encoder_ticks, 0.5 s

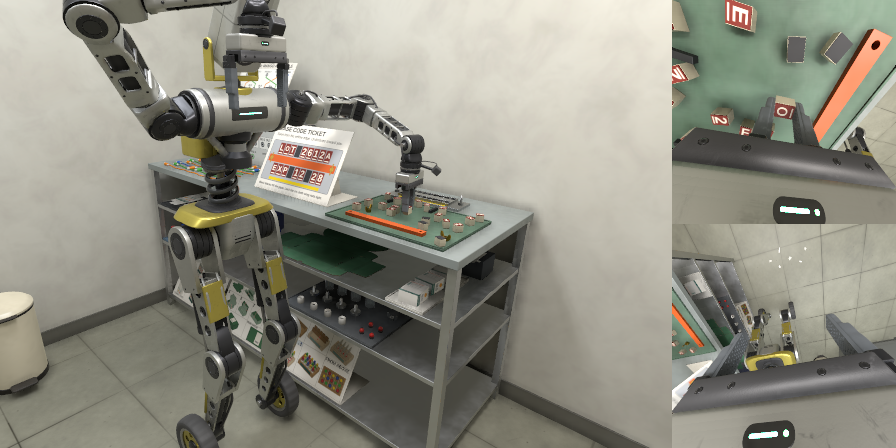R joints 148 39 -115 99 -45 98 -126, 365 -173 1267, 0 0 -100, 0 -100 0, 110. L joints 58 88 -77 105 -96 72 24, 346 454 907, 1 0 -100, 10 -100 0, 25. Torso joints 464. Base. Camera 1060 -731 1326, -62 71 -34, 75 66 2
3730,2487,743,3178,1531,3167,616,110,2712,3049,1170,3244,951,2864,2316,25,464,0,0,2048

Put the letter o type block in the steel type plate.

3731,2486,744,3174,1532,3170,615,110,2777,3186,1159,3184,1046,2910,2106,15,462,0,0,2048
